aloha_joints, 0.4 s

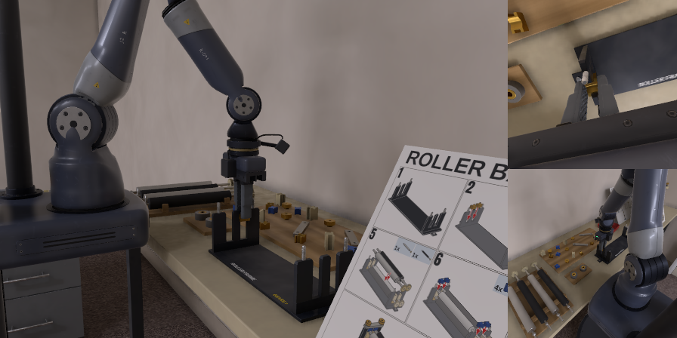R joints 28 30 115 0 35 -27, 344 -152 84, -1 0 -100, -1 -100 0, 16. Torso joints 496. Base. Camera -94 -979 337, 48 86 -17, 87 -49 0
[0.491, 0.526, 2.011, -0.001, 0.610, -0.478, 0.15, 0.496, 0.000, 0.000, 0.000]

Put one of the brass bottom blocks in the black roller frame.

[0.491, 0.555, 2.016, -0.001, 0.576, -0.477, 0.07, 0.496, 0.000, 0.000, 0.000]
